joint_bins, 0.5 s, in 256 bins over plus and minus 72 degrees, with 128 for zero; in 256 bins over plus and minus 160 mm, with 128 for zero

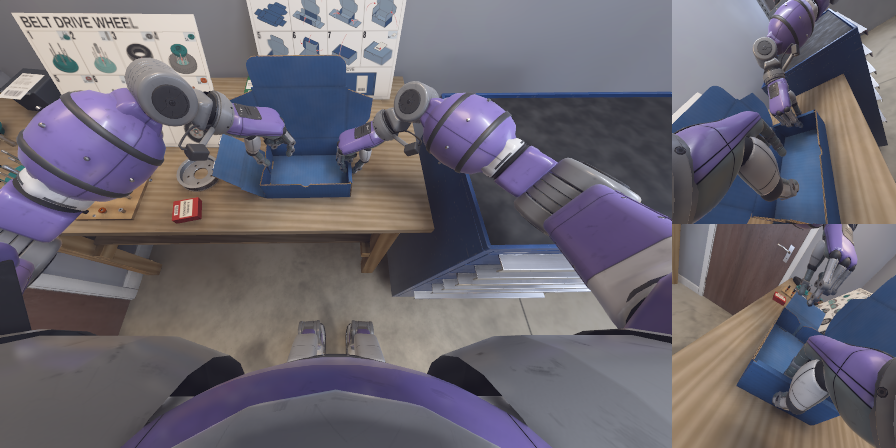R joints 60 30 -61 80 88 -61 -55, 463 -37 49, 0 7 -100, 4 100 7, 2, tips 15 35 124, 16 60 126, 6 43 73, -10 40 66. L joints 46 51 -40 115 70 -64 -20, 424 130 142, 10 -3 -99, -45 89 -7, 23, tips 15 -20 124, 15 -74 125, 6 -43 74, -10 -40 66. Torso joints 523. Base. Head 0 66. Camera 83 0 536, 41 0 -91, 0 -100 0

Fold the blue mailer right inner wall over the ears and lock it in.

121 145 131 140 135 128 123 0 128 134 126 129 120 126 128 128 126 128 128 126 112 143 139 149 114 134 168 69 128 128 128 128 127 128 128 128 128 128 128 128 130 128 128 128 128 128
